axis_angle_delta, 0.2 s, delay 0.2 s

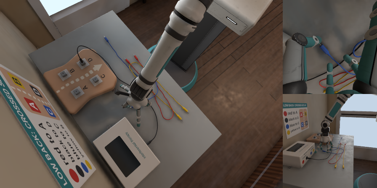R 652 33 24, 0 0 -100, -90 43 0, 75, tips 0 -45 146, 113 -36 129, 27 37 146, -27 37 147, -112 -36 129. Base. Camera 828 105 804, -29 -10 -95, -64 76 11

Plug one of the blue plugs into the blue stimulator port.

position: 0.7 0.4 0.0; rotation: 0.13 0.99 -0.05 0.6; gripper: 4.5; thumb: 0.0 2.1 -0.5; index: -0.4 0.1 0.4; middle: -1.1 -1.6 -0.4; ring: 1.2 -1.6 -0.4; little: 0.4 0.1 0.4
